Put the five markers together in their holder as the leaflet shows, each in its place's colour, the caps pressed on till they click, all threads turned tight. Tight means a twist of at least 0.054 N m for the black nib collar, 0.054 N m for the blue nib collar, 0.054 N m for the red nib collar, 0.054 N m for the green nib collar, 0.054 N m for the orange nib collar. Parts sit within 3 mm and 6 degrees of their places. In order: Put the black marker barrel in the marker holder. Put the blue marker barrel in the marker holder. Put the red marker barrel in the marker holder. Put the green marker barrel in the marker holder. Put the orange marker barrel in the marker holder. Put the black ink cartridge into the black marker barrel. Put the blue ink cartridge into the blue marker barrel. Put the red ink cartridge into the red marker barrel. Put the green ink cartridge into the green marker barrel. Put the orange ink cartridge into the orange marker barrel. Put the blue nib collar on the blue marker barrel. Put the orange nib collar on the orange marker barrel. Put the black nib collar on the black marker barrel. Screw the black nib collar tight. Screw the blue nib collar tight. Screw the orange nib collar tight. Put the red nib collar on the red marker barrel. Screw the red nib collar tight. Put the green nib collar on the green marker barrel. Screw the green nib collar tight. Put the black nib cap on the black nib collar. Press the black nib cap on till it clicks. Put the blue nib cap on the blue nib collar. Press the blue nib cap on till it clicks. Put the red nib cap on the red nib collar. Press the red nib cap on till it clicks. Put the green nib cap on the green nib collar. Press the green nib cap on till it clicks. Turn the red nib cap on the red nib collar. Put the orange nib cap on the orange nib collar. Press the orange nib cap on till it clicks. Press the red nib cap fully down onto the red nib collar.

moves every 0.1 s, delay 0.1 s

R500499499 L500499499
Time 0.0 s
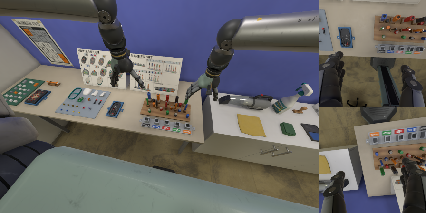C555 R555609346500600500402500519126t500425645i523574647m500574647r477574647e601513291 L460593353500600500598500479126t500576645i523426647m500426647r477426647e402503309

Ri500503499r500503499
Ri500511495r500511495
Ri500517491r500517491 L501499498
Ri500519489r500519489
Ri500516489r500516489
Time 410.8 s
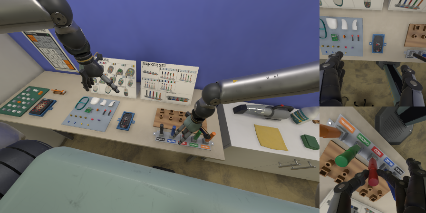C555 R539644311493600501420495441013t500484644i523581644m500515646r477580645e605531296 L429594347500600500598500479126t500576645i523426647m500426647r477426647e379513293

R502497499
R502496499
Ri500499500r500499500
R502495499
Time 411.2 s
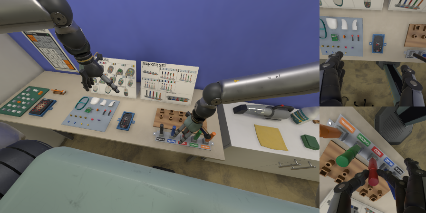C555 R539643311493600501420495441013t500484644i523578645m500515646r477579645e605531296 L429594347500600500598500479126t500576645i523426647m500426647r477426647e379513293

R502494498
hold
R501496499
hold
hold
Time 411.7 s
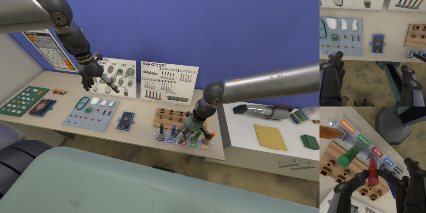C555 R539642310493600500420495441013t500484644i523577645m500515646r477578645e606530295 L429594347500600500598500479126t500576645i523426647m500426647r477426647e379513293

hold
R498499500500500498500t500518492m500470485
R496501500500500496500t500516493m500474487
R495502500500500495500t500514494m500476489
R495502500500500496500t500513494m500478490
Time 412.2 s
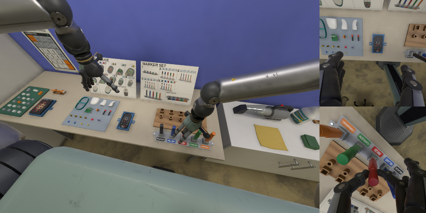C555 R538642311496600500420497441013t500484645i523577645m500515646r477578645e602530297 L429594347500600500598500479126t500576645i523426647m500426647r477426647e379513294

R497502500t500512495m500479491
R500502499t500509497m500485494
Rt500503499m500495498
Rt500500499m500501500
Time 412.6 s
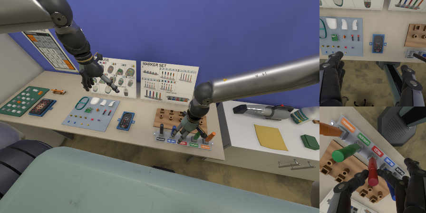C555 R537644311500600500419500441014t500483645i523577645m500515647r477578645e599530300 L429594347500600500598500479126t500576645i523426647m500426647r477426647e380513293

Rt500500499
Rt500499500
Rm500500499
Rt500497500m500502500
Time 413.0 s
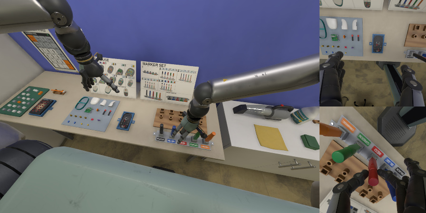C555 R537644311500600500419500441018t500482645i523577645m500517647r477578645e598530300 L429594347500600500598500479126t500576645i523426647m500426647r477426647e379513293

Rt500493500i500508496m500506500r500508496
Ri500514492m500506500r500514493
Rt500496500i500514492m500504500r500514492
Ri500513492r500513491
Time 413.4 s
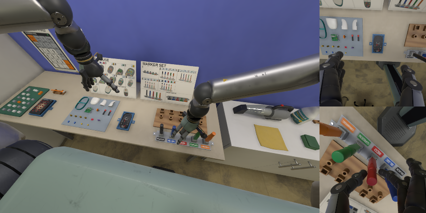C555 R537644311500600500419500441027t500477645i523584642m500522647r477585642e598530300 L429594347500600500598500479126t500576645i523426647m500426647r477426647e379513293

Ri500509494r500512491
R501498499i500508494
R501493498i500507495r500506496
R501485498i500505496e500488496
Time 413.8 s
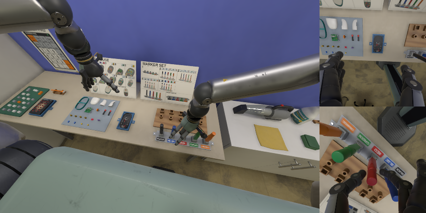C555 R537643311500600500419500441030t500475645i523597633m500523647r477600631e598530300 L429594347500600500598500479126t500576645i523426647m500426647r477426647e379513293

R500475499e500481494
R500466499t500498500i500501499m500502500e501478491
R501458498t500495500m500505500r500502498e503474487
R501455499t500493500m500507500e505472484
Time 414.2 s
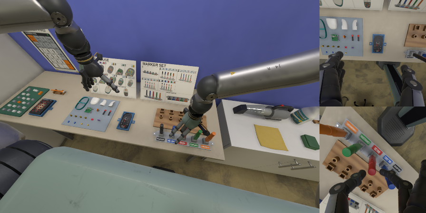C555 R537631311500600500420500441032t500475645i523602629m500524647r477601631e600519295 L429594347500600500598500479126t500576645i523426647m500426647r477426647e379513293

R500457499t500494500
R500464499
R501473499
R501482499
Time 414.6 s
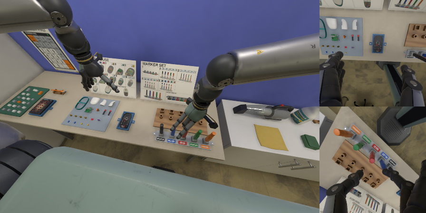C555 R537616311500600501420500441043t500469645i523603629m500530647r477601631e602511290 L429594347500600500598500479126t500576645i523426647m500426647r477426647e379513294

R501491499
R501497499
hold
hold
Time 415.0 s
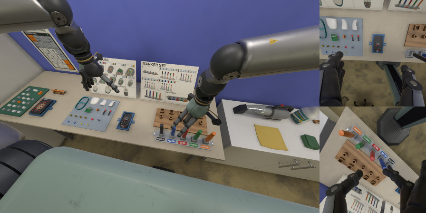C555 R537611311500600500420500441045t500468645i523603629m500530647r477601631e602509288 L429594347500600500598500479126t500576645i523426647m500426647r477426647e379513294

hold
hold
hold
hold
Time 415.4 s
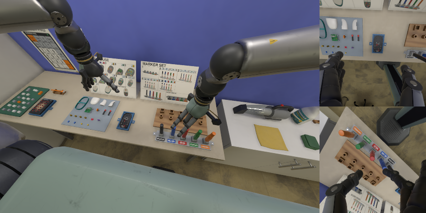C555 R537611311500600500420500441045t500468645i523603629m500530647r477601631e602509288 L429594347500600500598500479126t500576645i523426647m500426647r477426647e379513294

hold
hold
hold
hold
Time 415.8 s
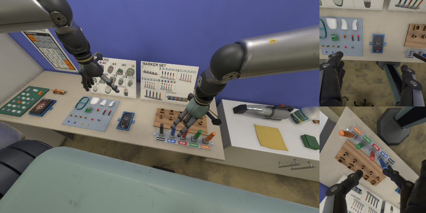C555 R537611311500600500420500441045t500468645i523603629m500530647r477601631e602509288 L429594347500600500598500479126t500576645i523426647m500426647r477426647e379513294

done
